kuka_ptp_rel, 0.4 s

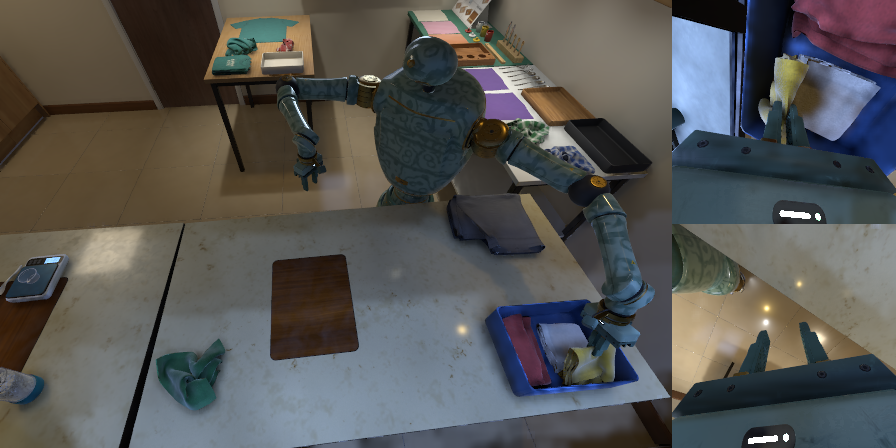R joints 109 55 -101 117 123 -101 2, 461 -243 149, 0 0 -100, 100 1 0, 43. L joints 70 87 -68 60 105 -67 -53, 434 769 118, 29 28 -91, -66 -64 -40, 8. Torso joints 241. Base. Camera 1054 366 981, -48 -39 -79, -62 78 -1

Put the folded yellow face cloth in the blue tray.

L: PTP_REL {A1 -3.51, A2 2.93, A3 -2.52, A4 5.54, A5 4.14, A6 -0.17, A7 2.37}
L: GRIP(4.6)
